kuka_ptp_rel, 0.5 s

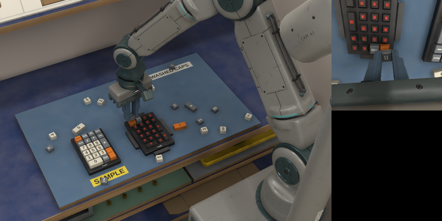R joints -6 34 21 109 -18 40 31, 511 186 74, 1 1 -100, -11 99 0, 16. Torso joints 517. Camera -366 642 1104, 58 -38 -72, -52 -85 3

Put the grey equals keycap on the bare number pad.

PTP_REL {A1 13.59, A2 1.95, A3 13.27, A4 2.35, A5 -12.18, A6 1.79, A7 -51.38}
GRIP(0.0)
